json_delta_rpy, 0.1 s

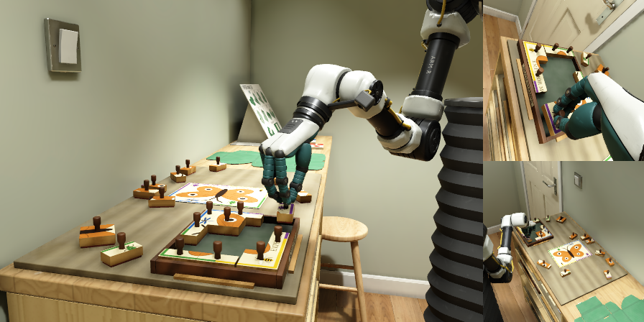R 517 -270 81, 4 1 -100, 98 -20 3, 2, tips 15 36 124, 24 53 126, 6 54 125, -10 43 56, -22 42 51. Base. Camera 1085 153 277, -72 -67 -19, -68 73 1

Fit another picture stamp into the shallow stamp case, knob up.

{"arm": {"position": {"x": 0.2, "y": -0.1, "z": -0.9}, "rotation": {"roll": 0.1, "pitch": 0.0, "yaw": -0.5}, "grip": 0.00}}
